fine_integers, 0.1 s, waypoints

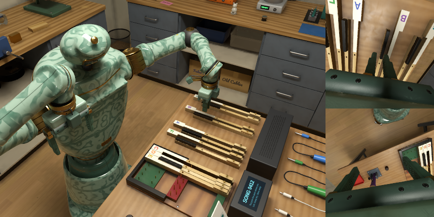R 345 -224 1106, 0 0 -100, 0 100 0, 110. L 451 355 895, 1 -1 -100, -17 98 -1, 17. Base. Camera 903 -477 1707, -49 57 -66, 77 64 -1
34508,-22421,110569,-3,-31404,-14,11000,45076,35545,89472,-2735,31215,-177,1696,0,0,0

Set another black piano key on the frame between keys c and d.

34528,-22472,110532,-3,-31410,-2,11000,44955,36705,88288,-2717,31242,-49,1696,2,44,-1
